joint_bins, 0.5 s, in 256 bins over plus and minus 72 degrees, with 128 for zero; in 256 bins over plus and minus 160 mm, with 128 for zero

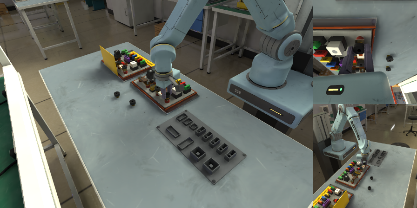R joints 17 37 -4 109 -6 40 43, 518 -167 64, 0 1 -100, 98 22 0, 25. Torso joints 490. Base. Camera 871 320 533, -41 -64 -65, -81 58 -6

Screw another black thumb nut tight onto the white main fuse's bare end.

108 131 97 129 159 132 204 1 128 128 128 128
